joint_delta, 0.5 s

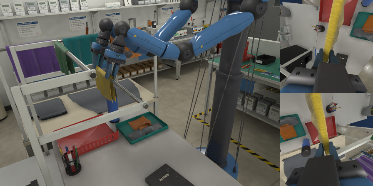R joints 1 46 83 1 -107 -91, 717 -222 480, 37 0 -93, 93 1 37, 21. L joints -24 54 66 -9 -100 -68, 717 -36 480, 37 0 -93, -93 -2 -37, 23. Torso joints 841. Base. Camera 1033 823 834, -43 -78 -45, -86 50 -5

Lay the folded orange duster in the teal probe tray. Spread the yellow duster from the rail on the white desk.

R500502495500502500496 L500500497499506500494 B500500500
